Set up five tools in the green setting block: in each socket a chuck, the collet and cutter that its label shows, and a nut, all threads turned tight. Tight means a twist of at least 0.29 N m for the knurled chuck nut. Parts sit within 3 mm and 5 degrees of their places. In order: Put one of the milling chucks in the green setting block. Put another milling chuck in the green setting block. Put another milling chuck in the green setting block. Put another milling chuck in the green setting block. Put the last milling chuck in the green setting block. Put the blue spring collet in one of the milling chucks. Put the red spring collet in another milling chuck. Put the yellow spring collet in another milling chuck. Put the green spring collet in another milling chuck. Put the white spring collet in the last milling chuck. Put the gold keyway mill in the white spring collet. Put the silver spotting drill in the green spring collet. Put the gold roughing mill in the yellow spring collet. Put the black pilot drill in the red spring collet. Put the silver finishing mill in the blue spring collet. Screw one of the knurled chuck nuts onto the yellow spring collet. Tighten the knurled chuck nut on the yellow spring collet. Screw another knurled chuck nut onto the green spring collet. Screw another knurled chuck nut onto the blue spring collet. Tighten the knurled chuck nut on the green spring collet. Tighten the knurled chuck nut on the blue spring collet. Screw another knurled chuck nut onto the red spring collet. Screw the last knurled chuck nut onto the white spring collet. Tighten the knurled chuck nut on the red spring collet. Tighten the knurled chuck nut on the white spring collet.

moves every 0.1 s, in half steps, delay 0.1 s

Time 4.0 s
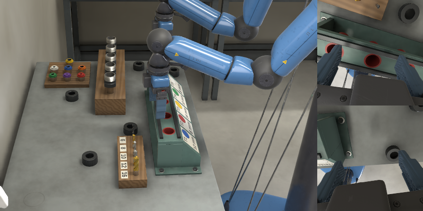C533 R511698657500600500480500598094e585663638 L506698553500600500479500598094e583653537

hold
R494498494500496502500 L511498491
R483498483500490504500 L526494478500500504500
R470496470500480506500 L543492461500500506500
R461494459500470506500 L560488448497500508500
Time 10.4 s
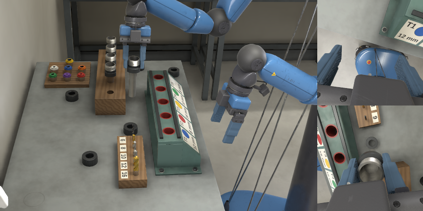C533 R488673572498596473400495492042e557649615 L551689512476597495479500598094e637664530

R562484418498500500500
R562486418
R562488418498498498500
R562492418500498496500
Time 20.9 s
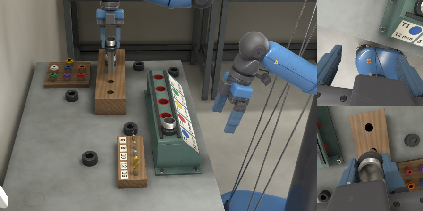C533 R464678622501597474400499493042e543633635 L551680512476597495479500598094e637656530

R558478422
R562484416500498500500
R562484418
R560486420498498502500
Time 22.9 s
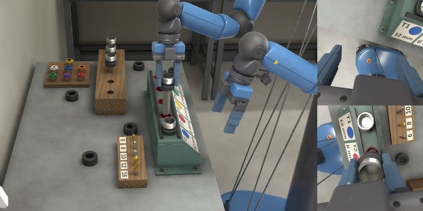C533 R513677555502597474400500491042e574649613 L551680512476597495479500598094e637656530

R502534504
R502552504
R500560502
R500566502
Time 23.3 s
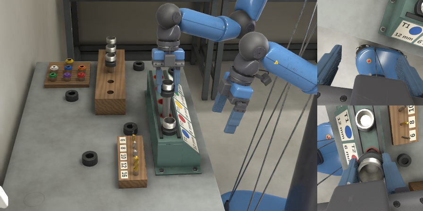C533 R513685555502597474400500490042e576650614 L551680512476597495479500598094e637656530

R500566502
R500552500
R502534500
R502522502
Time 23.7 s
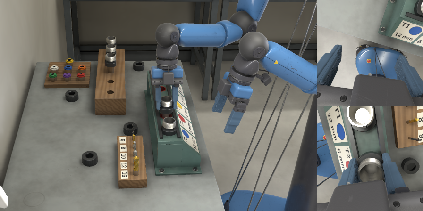C533 R513700555503597474400500490042e578650615 L551680512476597495479500598094e637656530

R502520502500500500513
R502512502
hold
hold
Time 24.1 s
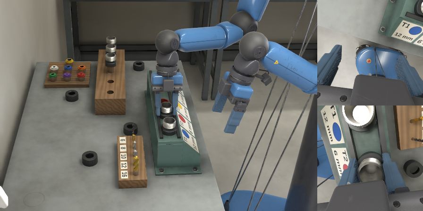C533 R514705555502597474400500490042e578651616 L551680512476597495479500598094e637656530

hold
hold
hold
hold
R502478500 L505496486498500502500
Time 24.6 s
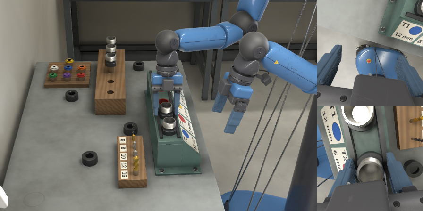C533 R513704555502597474400500491055e578651616 L551680512476597495479500598094e637656530

R498454502 L508492469496500502500
R485442507 L513490455494500502500
R471446516502502500500 L514488449494500504500
R444460532504502500500 L511490457494500504500
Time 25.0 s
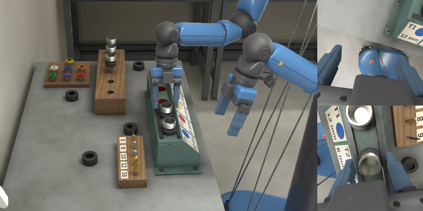C533 R512697556502597474400500491055e577650615 L553679506475597492479503598094e637656531

R422478547504502500503 L508494471
R410488554506502500500 L503498486
R408490556506502500500
R408490556506504500500
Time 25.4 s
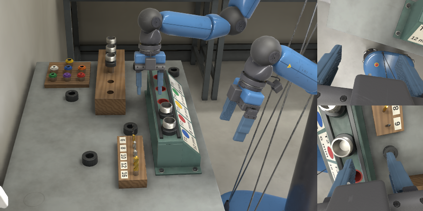C533 R497690565502597477400500492058e566646614 L555677499473596490479505598094e637655532

R410492556506504500500
R414490552
R420490548504502502500
R437494538504502502500
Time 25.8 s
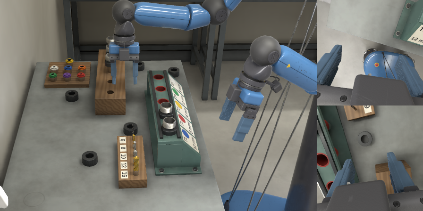C533 R477689578502598481400501494058e551637615 L555677499474596490479505598094e637655532

R458496525
R479496513
hold
R502498500502502500500
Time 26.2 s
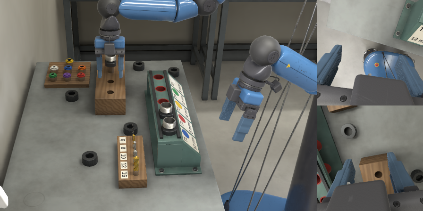C533 R466688584501598482400500495058e543630616 L555677499474596490479505598094e637655532

hold
hold
hold
B499495500
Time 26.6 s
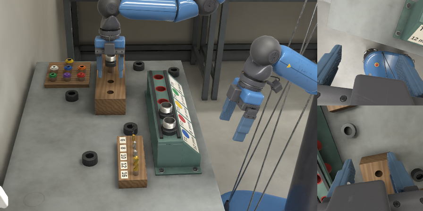C533 R467688584501599483400500496058e543630616 L555677499474596490479505598094e637655532

R500500500 B498487501
B497477502
B496469503
B495461503
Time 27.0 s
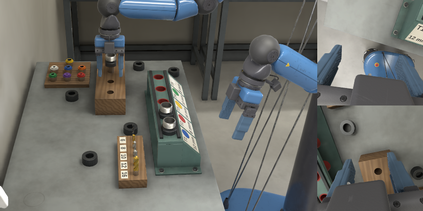C533 R466688587501599484400500496058e542630621 L555678503474596490479504598094e637655537

B494455503
B493451503
B493449504
B493449504
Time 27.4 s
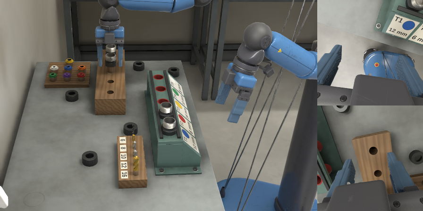C533 R465688607501599483400500495058e541630639 L554677523474596489478505597094e636655557

B493449504
B493452504
B494455503
B494461503
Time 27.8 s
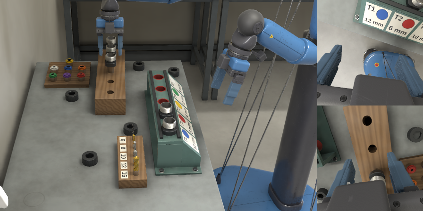C533 R463688627501599483400500493058e538630661 L553677545474596489477505597094e635655580

B495468502
B497476502
B498485501
B499494501
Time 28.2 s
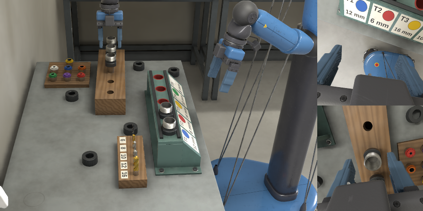C533 R461688642502598483400500493058e537630675 L552677560474596488476505597094e634655595

hold
hold
hold
L500498502
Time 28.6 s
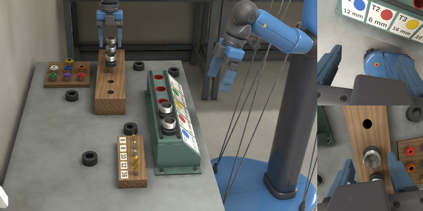C533 R461688642502599483400500493058e536630677 L552678560474596489476505597094e634655596

hold
hold
hold
hold
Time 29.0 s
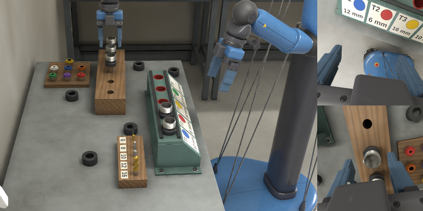C533 R461688642502599483400500493058e536630677 L552677561474596489476505597094e634655596

hold
R500510506
R501520512
R501524512
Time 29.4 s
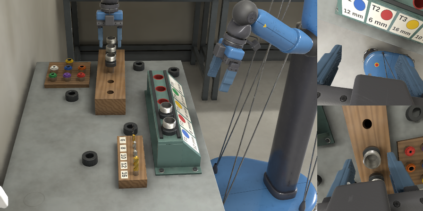C533 R461689643502599483400500493058e536630677 L552677560474596489476505597094e634655597

R500520506
R500512502
hold
hold
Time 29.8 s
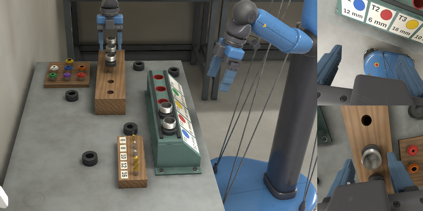C533 R461693644502599483400500493058e537631678 L552677561474596489476505597094e634655597

hold
R500516500
R500536500
R500548500
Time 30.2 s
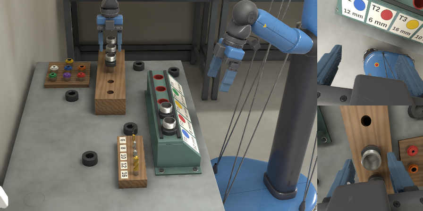C533 R461694644502599483400500493058e536630678 L552677560474596489476505597094e634655597

R500550500
R500540500
R500528500500502502500
R500514500
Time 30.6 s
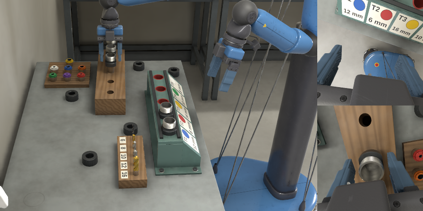C533 R461705644502599483400501493058e535628677 L552677561474596489476505597094e634655597

R502502500500500500500
hold
R500498500500500500472
R500500500
